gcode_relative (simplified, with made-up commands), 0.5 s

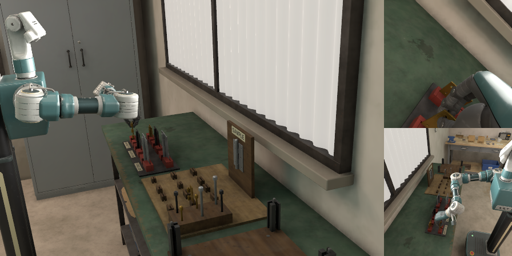R 464 231 878, 8 0 -100, 99 13 8, 0, tips 16 39 124, 23 53 125, 7 51 125, -10 43 56, -22 42 51. Base. Camera 187 -1647 1490, 28 90 -33, 95 -31 -6

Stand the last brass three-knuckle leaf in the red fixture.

G91 G1 X0.2 Y0.1 Z-12.3 A0.0 B0.0 C0.0 S0.5
